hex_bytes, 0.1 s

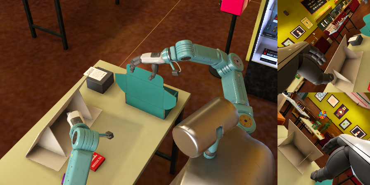R 6 984 1097, -37 93 8, -90 -37 22, 68, tips 15 5 124, 21 88 125, 4 88 125. L -230 984 798, -17 93 34, 42 37 -83, 40, tips 15 -20 124, 21 -74 125, 4 -75 125. Base. Camera 1385, 0 71 71, 100 1 0

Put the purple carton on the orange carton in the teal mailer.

80080080080080080048B80080080080080080080080080080080080080080080094680080080080080080080080080081586F7E1
